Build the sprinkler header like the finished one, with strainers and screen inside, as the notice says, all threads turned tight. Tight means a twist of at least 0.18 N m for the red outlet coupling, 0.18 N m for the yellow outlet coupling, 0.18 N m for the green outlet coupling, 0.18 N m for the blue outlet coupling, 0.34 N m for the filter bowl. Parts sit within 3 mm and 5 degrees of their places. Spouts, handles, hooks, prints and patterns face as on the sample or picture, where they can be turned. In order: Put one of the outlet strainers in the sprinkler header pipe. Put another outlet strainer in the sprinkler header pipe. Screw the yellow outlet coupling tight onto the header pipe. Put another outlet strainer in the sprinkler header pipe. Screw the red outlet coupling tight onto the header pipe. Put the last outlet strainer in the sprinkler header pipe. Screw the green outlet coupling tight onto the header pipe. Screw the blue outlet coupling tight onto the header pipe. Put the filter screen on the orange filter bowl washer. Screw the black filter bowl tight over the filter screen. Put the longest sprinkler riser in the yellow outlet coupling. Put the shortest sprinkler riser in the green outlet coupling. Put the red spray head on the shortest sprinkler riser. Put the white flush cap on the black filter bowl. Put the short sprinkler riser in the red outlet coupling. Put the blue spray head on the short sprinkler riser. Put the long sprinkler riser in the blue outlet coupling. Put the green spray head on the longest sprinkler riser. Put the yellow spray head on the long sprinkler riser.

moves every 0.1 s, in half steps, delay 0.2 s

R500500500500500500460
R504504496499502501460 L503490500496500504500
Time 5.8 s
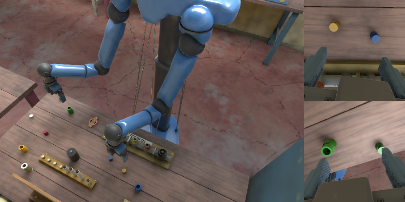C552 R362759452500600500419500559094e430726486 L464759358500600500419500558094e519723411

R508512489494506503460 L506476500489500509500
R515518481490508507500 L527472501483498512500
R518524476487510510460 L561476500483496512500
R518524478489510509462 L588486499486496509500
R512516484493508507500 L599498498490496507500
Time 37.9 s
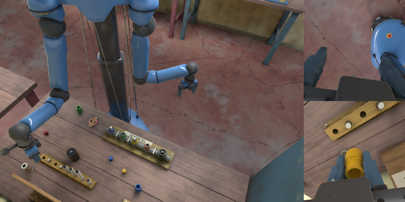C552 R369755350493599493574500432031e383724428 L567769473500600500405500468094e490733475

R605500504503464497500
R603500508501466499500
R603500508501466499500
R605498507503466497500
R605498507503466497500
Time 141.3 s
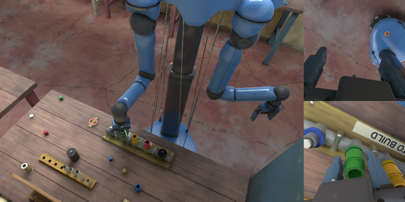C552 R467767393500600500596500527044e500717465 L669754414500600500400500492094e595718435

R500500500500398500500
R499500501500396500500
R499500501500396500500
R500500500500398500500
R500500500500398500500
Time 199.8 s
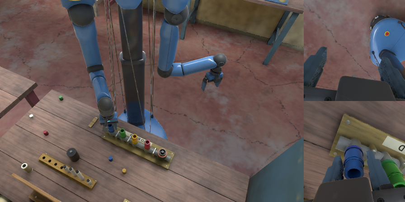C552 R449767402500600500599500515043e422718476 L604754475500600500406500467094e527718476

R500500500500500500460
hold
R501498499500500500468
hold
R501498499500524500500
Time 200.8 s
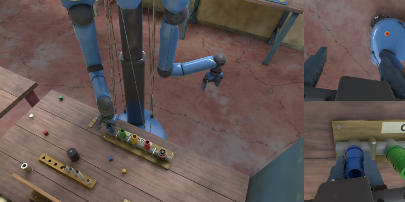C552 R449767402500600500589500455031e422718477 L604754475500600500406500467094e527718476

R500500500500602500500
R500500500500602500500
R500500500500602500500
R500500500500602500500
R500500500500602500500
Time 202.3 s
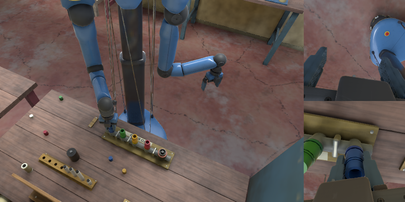C552 R449767402499600500402499519031e422718476 L604754475500600500406500467094e527718476

R501500501500602500500
R501500501500602500500
R501500501500602500500
R503500500500602500500
R503500500500604500500
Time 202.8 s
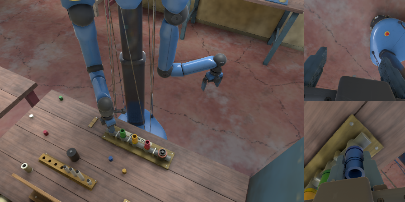C552 R449767402500600501470499595031e422718476 L604754475500600500406500467094e527718476

R503500500500602500500
R503500500500602500500
R503500500500602500500
R503500500500602500500
R503500500500580500500
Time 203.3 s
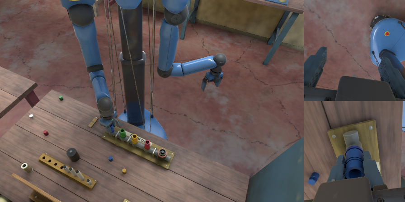C552 R449767402500600500556500583031e422718476 L604754475500600500406500467094e527718476

R503500500500538500500
hold
hold
R503498500500500500512
hold
hold
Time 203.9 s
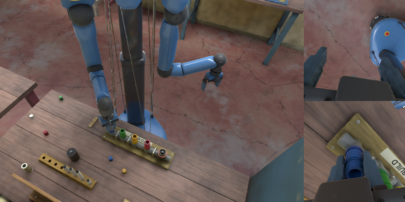C552 R449767402500600500587500549031e422718477 L604754475500600500406500467094e527718476

hold
R500500500
hold
R497500500500492500500
R500500500500456500500
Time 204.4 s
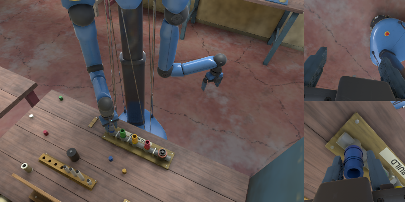C552 R449767402500600500587500549043e422718477 L604754475500600500406500467094e527718476

R500500500500418500500
R500500500500402500500
R500500500500400500500
R500498500500400500500
R500498500500400500500
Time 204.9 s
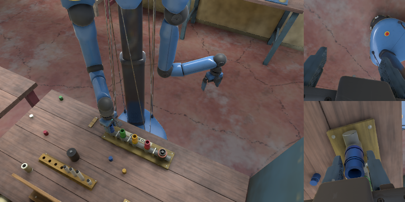C552 R449767402500600500542500591043e422718476 L604754475500600500406500467094e527718476

R500500500500400500500
R500500500500400500500
R500500500500400500500
R500500500500400500500
R499500501500400500500
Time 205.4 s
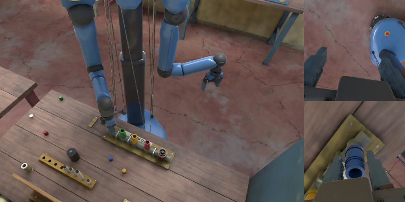C552 R449767402500600500449500586043e422718476 L604754475500600500406500467094e527718476

R499500501500400500500
R500498500500400500500
R500498500500400500500
R500500500500400500500
R500500500500406500500
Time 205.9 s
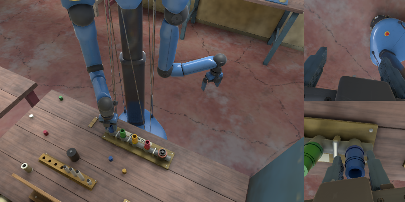C552 R449767402500600500400500507043e422718476 L604754475500600500406500467094e527718476

R500500500500442500500
hold
R500500500500498500500
hold
R500500500500500500460
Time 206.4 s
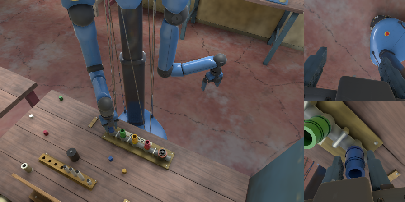C552 R449767402500600500411500454043e422718476 L604754475500600500406500467094e527718476

R500500500500500500460
R500500500500500500460
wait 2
R500498500500500500467
R501498501500508500500
R501498501500542500500
R501498501500576500500
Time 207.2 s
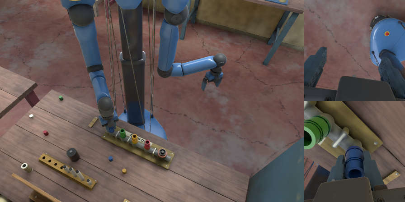C552 R449767402500600500411500455031e422718476 L604754475500600500406500467094e527718476

R501498501500592500500
R501498501500596500500
R501498501500596500500
R501498501500596500500
R501498501500596500500
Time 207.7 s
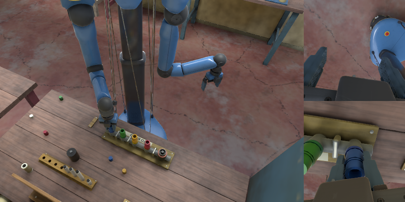C552 R449767402500600500402500520031e422718477 L604754475500600500406500467094e527718476

R501498501500596500500
R501498501500598500500
R503500500500600500500
R500500500500600500500
R500500500500592500500
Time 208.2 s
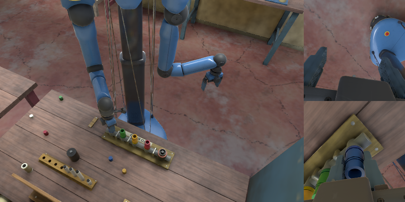C552 R449767402500600500456500590033e422718477 L604754475500600500406500467094e527718476

R499500501500558500500
R499500501500522500500
hold
hold
R499500501500548500500
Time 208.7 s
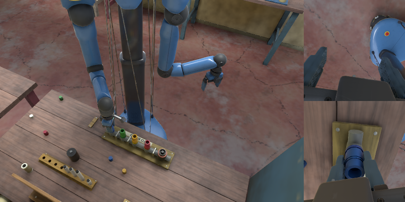C552 R449767402500600500517500599032e422718477 L604754475500600500406500467094e527718476

R499500501500594500500
R499500501500608500500
R499500501500604500500
R501500501500564500500
R501500501500524500500
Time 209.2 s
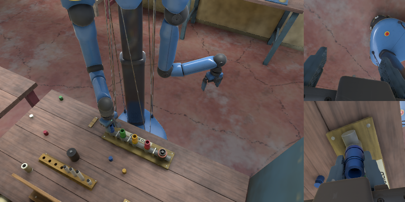C552 R449767402500600500573500568032e422718477 L604754475500600500406500467094e527718476

hold
hold
R501500501500502500511
hold
hold
hold
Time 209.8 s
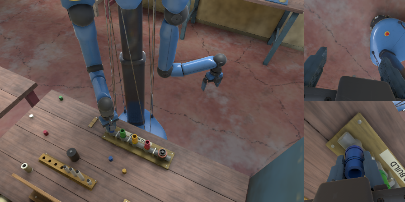C552 R449767402500600500584500554032e422718477 L604754475500600500406500467094e527718476

hold
hold
R500498500500494500500
R499498499500466500500
R499500499500436500500
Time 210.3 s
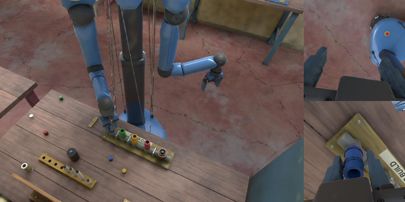C552 R449767402500600500583500555043e422718477 L604754475500600500406500467094e527718476

R500500500500422500500
R501500501500420500500
R500500500500418500500
R500500500500418500500
R500498500500420500500
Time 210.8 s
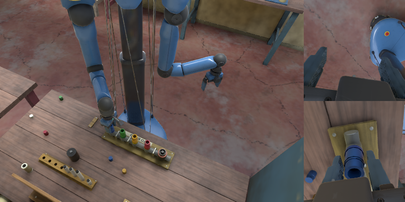C552 R449767402500600500535500594043e422718477 L604754475500600500406500467094e527718476

R499498501500426500500
R499500501501454499500
hold
R500500500500498500500
hold
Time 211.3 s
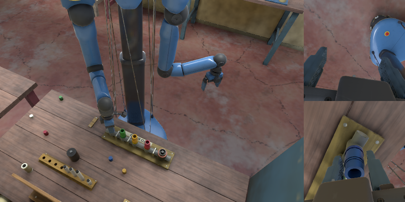C552 R449767402501600500476500597043e422718477 L604754475500600500406500467094e527718476

R500500500500500500460
R500500500500500500460
R500500500500500500460
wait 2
R500498500500500500468
R500498500500508500500
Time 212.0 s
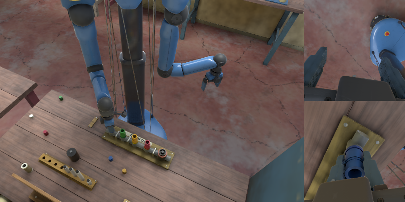C552 R449767402500600500476500597032e422718477 L604754475500600500406500467094e527718476

R500498500500546500500
R500498500500582500500
R500498500500564500500
hold
hold
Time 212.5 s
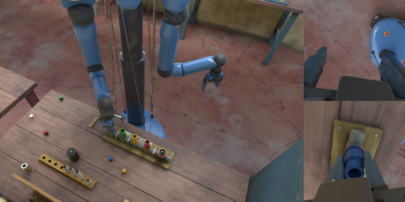C552 R449767402501600500512500599033e422718477 L604754475500600500406500467094e527718476

hold
hold
hold
R499500501500502500515
hold
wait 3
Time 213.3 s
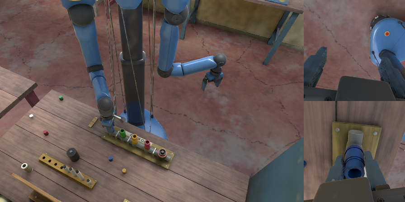C552 R449767402501600500516500599043e422718477 L604754475500600500406500467094e527718476

hold
R501484499
R501458499
R484444493500496503500
R456446479501488504500
R433464466501480504500
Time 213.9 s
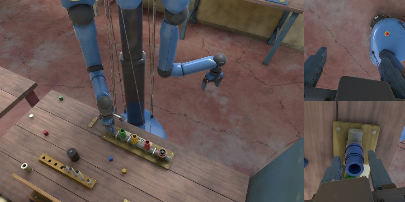C552 R449763402501600500517500599047e423718476 L604754475500600500406500467094e527718476

R416490455500474506500
R406506451500472508500
R403510451500470508500
R406510451499470507500
R406510451499470507500
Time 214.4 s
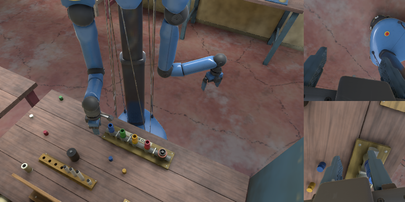C552 R430756392496600500497500600047e425718469 L604754475500600500406500467094e527718476

R406510451497470509500
R404508449497470509500
R404508449497470509500
R406510448497470509500
R406510448496472507500
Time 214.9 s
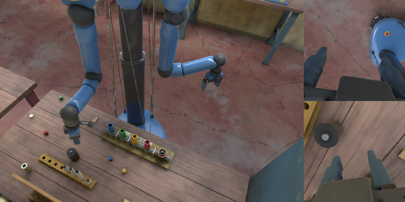C552 R404758378490599497469500595047e423717457 L604754475500600500406500467094e527718476

R406508448496472507500
R406508448496470507500
R406510448496470507500
R407510449494470506500
R407508449494470506500
